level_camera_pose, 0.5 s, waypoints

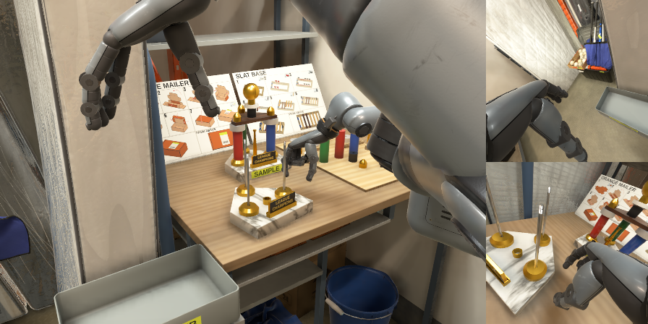R 145 438 974, -14 96 -26, -82 4 57, 32, tips 17 13 124, 27 79 125, 6 44 73, -13 40 65. L -98 101 412, 1 100 1, 100 -1 6, 96, tips 17 13 122, 29 -106 123, 6 -107 125, -18 -107 121. Base. Camera 509, -1 38 93, 100 3 0
R536610493486596474418504557032t500500500i500500500m500500500r500500500 L475525353501600501600499506096t500500500i500500500m500500500r500500500 B500500500

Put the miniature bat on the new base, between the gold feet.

R540608498486596475418503557042t500493500i501507500m500500502r500500502
